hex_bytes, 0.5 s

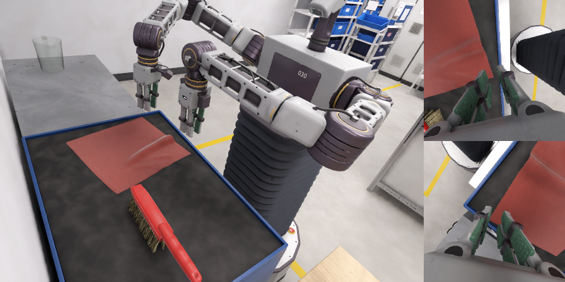R -157 474 834, 0 100 0, -48 0 -88, 22. L 5 463 699, 0 100 1, 67 -1 74, 22. Camera 1512, 9 58 81, 99 -16 0

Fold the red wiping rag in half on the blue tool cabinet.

7F77F98E27F87FEAA8CD38A27C191080D7F3800CD1
